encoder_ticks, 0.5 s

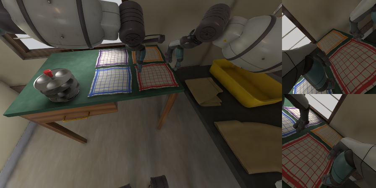R joints 98 68 -53 124 -118 78 -137, 691 -294 903, 0 0 -100, 99 14 0, 56, tips 21 19 153, 30 95 155, 6 97 154. L joints 141 25 -101 114 63 -73 84, 697 -99 913, 0 0 -100, -98 22 0, 48, tips 22 -25 153, 30 -92 154, 6 -95 154. Torso joints 287. Base. Head -12 52. Camera 250 -15 1229, 61 -12 -78, -20 -98 0
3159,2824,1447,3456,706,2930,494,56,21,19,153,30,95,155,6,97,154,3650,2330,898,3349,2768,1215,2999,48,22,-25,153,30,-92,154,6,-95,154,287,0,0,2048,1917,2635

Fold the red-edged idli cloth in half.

3129,2803,1429,3421,655,2906,512,52,21,22,153,30,94,155,5,94,154,3609,2305,875,3303,2723,1235,3013,52,21,-22,153,30,-94,155,6,-94,154,287,0,0,2048,1916,2635
